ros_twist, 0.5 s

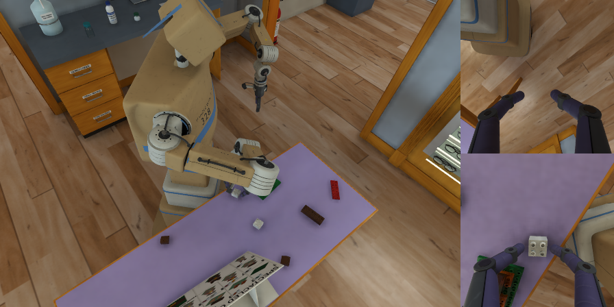R 238 -144 748, 0 -1 -100, -94 35 0, 42, tips 0 -29 146, 0 29 147. L 280 344 807, 0 0 -100, -13 99 -1, 43, tips 0 31 146, 0 -29 147. Base. Camera 279 -765 1861, -7 59 -80, 99 14 2

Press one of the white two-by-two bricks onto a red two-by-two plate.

right_twist: {linear: {x: 0.000, y: 0.000, z: -0.010}, angular: {x: 0.00, y: 0.00, z: 0.00}}
right_gripper: {position: 0.014}
right_thumb: {thumb_x: 0.000, thumb_y: 0.013, thumb_z: -0.001}
right_index: {index_x: 0.000, index_y: -0.017, index_z: -0.001}
left_twist: {linear: {x: 0.000, y: 0.000, z: 0.000}, angular: {x: 0.00, y: 0.00, z: 0.00}}
left_gripper: {position: 0.044}
left_thumb: {thumb_x: 0.000, thumb_y: 0.000, thumb_z: 0.000}
left_index: {index_x: 0.000, index_y: 0.000, index_z: 0.000}
cmd_vel: {linear: {x: 0.000, y: 0.000}, angular: {z: 0.000}}
